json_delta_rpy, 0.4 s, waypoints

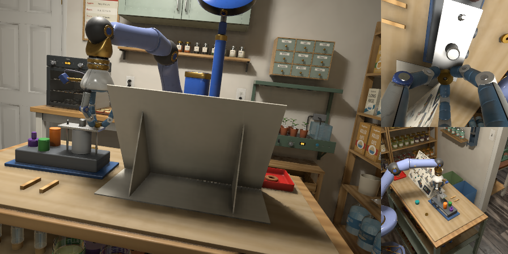R 596 69 157, -1 0 -100, -99 -11 1, 23, tips 0 -17 146, 16 10 146, -19 12 147. Base. Camera 1144 658 313, -87 -45 -18, -47 88 11

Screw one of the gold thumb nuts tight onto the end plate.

{"arm": {"position": {"x": -2.2, "y": 3.8, "z": 8.8}, "rotation": {"roll": 0.0, "pitch": -0.1, "yaw": 38.0}, "grip": 0.18, "thumb": {"thumb_x": 0.0, "thumb_y": -2.4, "thumb_z": -0.8}, "index": {"index_x": 1.0, "index_y": 1.0, "index_z": 0.0}, "middle": {"middle_x": 0.4, "middle_y": -0.3, "middle_z": -0.2}}, "base": {"forward": -0.1, "left": 0.1, "turn_left": 0.0}}
